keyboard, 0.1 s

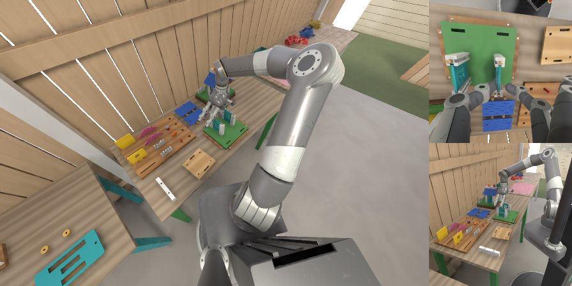R 18 644 613, -9 99 -8, -69 -12 -71, 19, tips 0 -22 176, 30 123 159, 0 20 178, -30 122 159. Base. Camera 813, 0 84 54, 100 0 0

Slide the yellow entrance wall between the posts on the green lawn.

> r1 w1
